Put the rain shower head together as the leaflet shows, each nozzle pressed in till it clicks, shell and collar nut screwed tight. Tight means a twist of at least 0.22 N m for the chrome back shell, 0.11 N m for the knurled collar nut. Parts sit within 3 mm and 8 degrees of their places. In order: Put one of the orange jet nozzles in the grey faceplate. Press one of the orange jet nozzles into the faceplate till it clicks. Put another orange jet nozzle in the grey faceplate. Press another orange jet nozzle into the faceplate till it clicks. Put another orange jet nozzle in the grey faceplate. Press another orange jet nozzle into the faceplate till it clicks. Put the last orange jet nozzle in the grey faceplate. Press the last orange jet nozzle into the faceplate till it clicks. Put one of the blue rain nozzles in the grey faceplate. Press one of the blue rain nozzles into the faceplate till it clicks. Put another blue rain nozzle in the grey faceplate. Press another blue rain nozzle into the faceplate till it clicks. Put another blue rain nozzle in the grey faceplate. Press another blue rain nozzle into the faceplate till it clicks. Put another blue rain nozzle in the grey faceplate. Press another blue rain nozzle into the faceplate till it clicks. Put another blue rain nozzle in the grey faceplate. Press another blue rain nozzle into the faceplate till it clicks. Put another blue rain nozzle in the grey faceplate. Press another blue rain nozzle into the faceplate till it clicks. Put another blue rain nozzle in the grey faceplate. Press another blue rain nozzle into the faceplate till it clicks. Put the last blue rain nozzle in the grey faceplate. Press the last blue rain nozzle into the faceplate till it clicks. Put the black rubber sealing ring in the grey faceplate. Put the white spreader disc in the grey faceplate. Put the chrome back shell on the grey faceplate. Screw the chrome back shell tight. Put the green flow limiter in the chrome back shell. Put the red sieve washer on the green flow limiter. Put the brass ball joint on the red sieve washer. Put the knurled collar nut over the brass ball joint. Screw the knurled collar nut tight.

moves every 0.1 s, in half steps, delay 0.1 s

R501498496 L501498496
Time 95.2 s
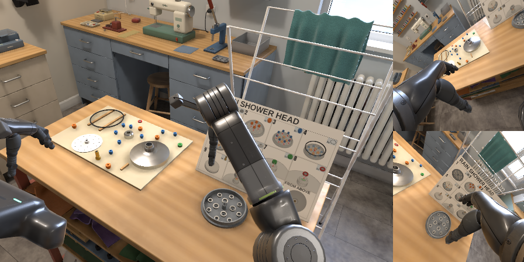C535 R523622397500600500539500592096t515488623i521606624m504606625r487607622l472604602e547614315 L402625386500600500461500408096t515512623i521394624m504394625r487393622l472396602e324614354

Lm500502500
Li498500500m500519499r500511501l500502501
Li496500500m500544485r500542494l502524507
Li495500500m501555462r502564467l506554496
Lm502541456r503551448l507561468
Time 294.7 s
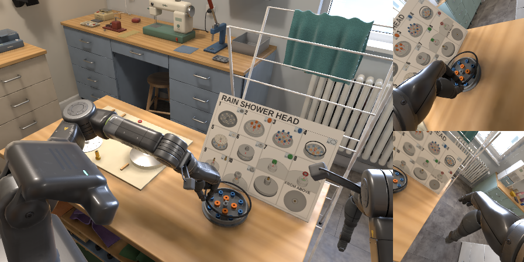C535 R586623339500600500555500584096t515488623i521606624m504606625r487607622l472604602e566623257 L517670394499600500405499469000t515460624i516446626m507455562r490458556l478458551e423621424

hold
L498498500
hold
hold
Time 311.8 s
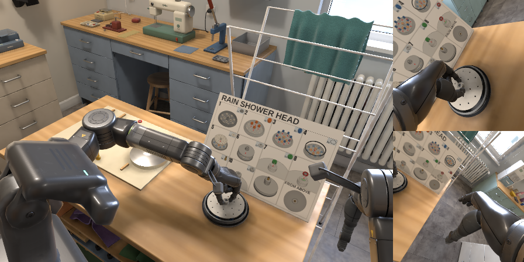C535 R586623339500600500555500584096t515488623i521606624m504606625r487607622l472604602e566623258 L534677400500600499408500461008t515470624i515437625m507456566r490458559l478460553e437626421

Lt500503500i500497500
Lt500505500i500495500m500500502r500500502l500500502
Lm500500505r500501505l501502503
Lt500503500l501502503
Li500498500m499500505r500501504l501501503
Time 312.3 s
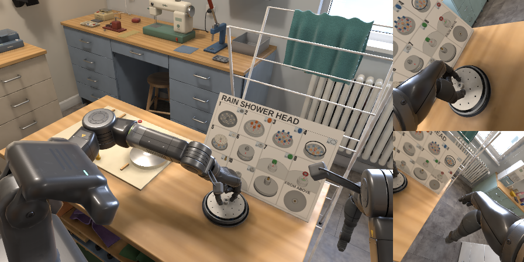C535 R586623339500600500555500584096t515488623i521606624m504606625r487607622l472604602e566623258 L534677400500600499408500461015t515474624i515432626m507456569r490459562l479461556e437626421

L498494500
L498484500502500500500r500500502
L498474500t500501500m500500502r500500502l500500501
L498466500l500500501e501478496
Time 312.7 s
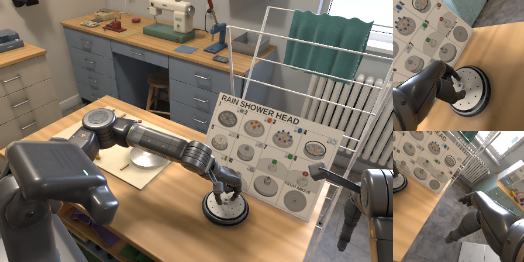C535 R586623339500600500555500584096t515488623i521606624m504606625r487607622l472604602e566623258 L534675400500600500408500461017t515475624i516430626m506457573r490459565l479461558e437625421

L498470500l500500501
hold
hold
hold
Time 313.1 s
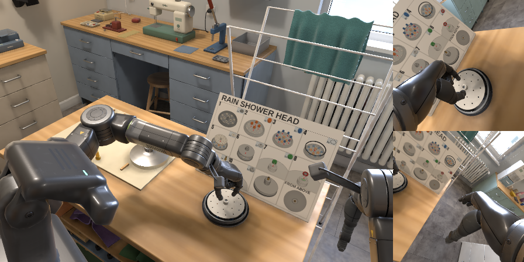C535 R586623339500600500555500584096t515488623i521606624m504606625r487607622l472604602e566623258 L534671400500600500408500461017t515476624i516430626m506457574r490459566l479461559e437622420

Lt500501501i500499501m500500501
Lt500509502i501490502m500499511
Lt500521502i502478502m499488533
Lt500530499i505471499m498458547
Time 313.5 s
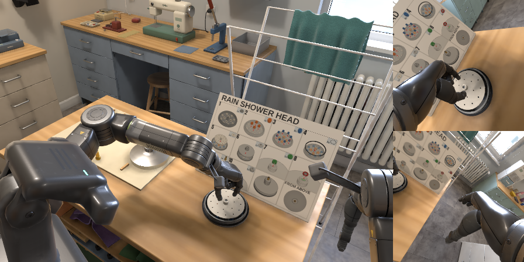C535 R586623339500600500555500584096t515488623i521606624m504606625r487607622l472604602e566623258 L534671399500600500408500461032t515485626i516419628m506456588r490459566l479461559e437622420

Lt500528497i506475496m500445538l500500501
Li506486497m501452518
Lm502473502
Lm501488499
